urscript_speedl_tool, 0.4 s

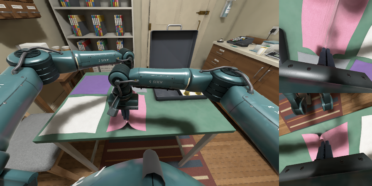R -60 359 259, 0 100 -1, -100 0 1, 2. L -61 359 442, 1 100 0, -100 1 0, 2. Base. Head 6 40. Camera 419, 0 65 76, 100 0 0

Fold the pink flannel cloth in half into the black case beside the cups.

speedl(in_tool([0.002, 0.001, -0.086, 0.00, 0.00, 0.00]), a=5) # right
rq_move(250) # right
speedl(in_tool([0.001, 0.000, -0.087, 0.00, 0.00, 0.00]), a=5) # left
rq_move(255) # left
set_base([0.000, 0.000, 0.000])
set_head([0.00, 0.00])
